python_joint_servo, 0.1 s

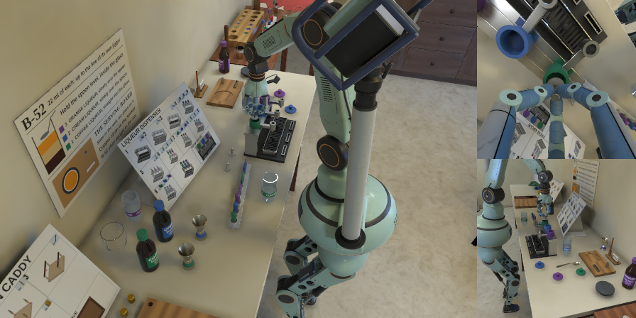R joints 37 7 118 6 49 -145, 312 -231 193, 0 0 -100, -25 97 0, 6, tips 0 -12 146, 9 5 146, -10 6 146. Torso joints 288. Base. Camera 42 982 1094, 20 -71 -68, -96 -27 0
arm.servo_j([0.641, 0.120, 2.064, 0.103, 0.861, -2.532])
arm.gripper.move(0.006)
arm.move_thumb(0.000, -0.012, 0.146)
arm.move_index(0.009, 0.005, 0.146)
arm.move_middle(-0.010, 0.006, 0.146)
torso.move(0.288)
base.move(0.000, 0.000, 0.000)

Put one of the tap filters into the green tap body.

arm.servo_j([0.649, 0.124, 2.081, 0.120, 0.833, -2.556])
arm.gripper.move(0.000)
arm.move_thumb(0.000, -0.001, 0.140)
arm.move_index(-0.006, -0.004, 0.137)
arm.move_middle(0.005, -0.003, 0.137)
